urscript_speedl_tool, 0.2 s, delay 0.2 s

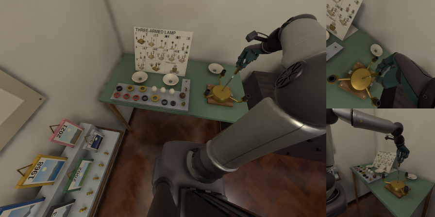R 408 387 480, -3 100 -8, 14 8 99, 8, tips 16 34 124, 24 57 125, 6 56 126, -10 42 58, -22 41 52. Base. Camera 1427, 0 87 50, 100 0 0

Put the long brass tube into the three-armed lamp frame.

speedl(in_tool([-0.001, 0.004, 0.054, 0.00, 0.00, 0.00]), a=5)
rq_move(255)
set_thumb([0.000, 0.000, 0.000])
set_index([0.000, 0.000, 0.000])
set_middle([0.000, 0.000, 0.000])
set_ring([0.000, 0.000, 0.000])
set_little([0.000, 0.000, 0.000])
set_base([0.000, 0.000, 0.00])
